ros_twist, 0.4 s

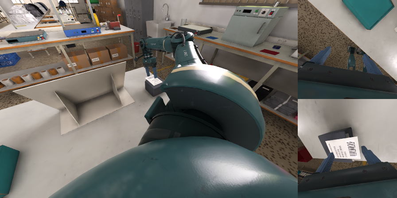R 345 -636 898, -31 15 -94, 83 -45 -34, 85. L 421 291 1108, 0 0 -100, 0 -100 0, 100. Base. Head -62 45. Camera 68 -72 1286, 33 -62 -71, -88 -47 0

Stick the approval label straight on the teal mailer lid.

right_twist: {linear: {x: -0.023, y: 0.013, z: -0.032}, angular: {x: 0.00, y: 0.00, z: 0.00}}
right_gripper: {position: 0.085}
left_twist: {linear: {x: 0.000, y: 0.000, z: 0.000}, angular: {x: 0.00, y: 0.00, z: 0.00}}
left_gripper: {position: 0.100}
cmd_vel: {linear: {x: 0.000, y: 0.000}, angular: {z: 0.000}}
head: {pan: 0.00, tilt: 0.00}
